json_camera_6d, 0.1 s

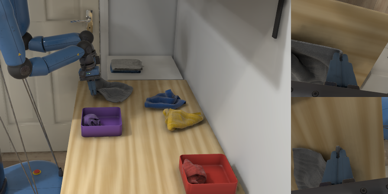R -255 -27 1787, 13 89 44, -99 13 4, 4. L -273 -102 1943, 12 89 44, -14 -43 89, 4. Base. Camera 1590, 3 -90 -43
{"right": {"position": [-0.255, -0.027, 1.787], "rotation": [0.025, 0.442, -0.897, -0.991, 0.128, 0.035], "gripper": 0.004}, "left": {"position": [-0.273, -0.102, 1.943], "rotation": [-0.983, 0.170, -0.072, -0.139, -0.428, 0.893], "gripper": 0.004}, "base": [0.000, 0.000, 0.000]}

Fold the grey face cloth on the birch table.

{"right": {"position": [-0.268, -0.015, 1.791], "rotation": [0.025, 0.440, -0.898, -0.995, 0.099, 0.021], "gripper": 0.005}, "left": {"position": [-0.287, -0.090, 1.946], "rotation": [-0.986, 0.144, -0.079, -0.134, -0.428, 0.894], "gripper": 0.001}, "base": [0.000, 0.000, 0.000]}
